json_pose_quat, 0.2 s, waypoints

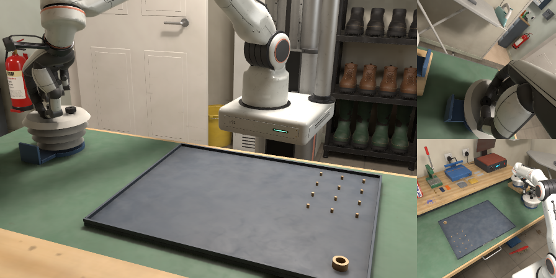R 670 -320 923, -2 1 -100, -35 -94 0, 8, tips 22 45 155, 26 85 157, 9 63 99, -14 58 88, -30 58 79. Base. Camera 1359 528 1263, -81 -46 -36, -50 87 0
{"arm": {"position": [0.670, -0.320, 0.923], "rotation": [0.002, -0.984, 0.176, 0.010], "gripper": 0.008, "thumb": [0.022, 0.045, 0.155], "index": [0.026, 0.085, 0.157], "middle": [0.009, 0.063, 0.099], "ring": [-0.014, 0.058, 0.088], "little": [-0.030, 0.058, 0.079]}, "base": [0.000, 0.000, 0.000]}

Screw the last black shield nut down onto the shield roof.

{"arm": {"position": [0.670, -0.320, 0.924], "thumb": [0.026, 0.043, 0.155], "index": [0.025, 0.087, 0.157]}}
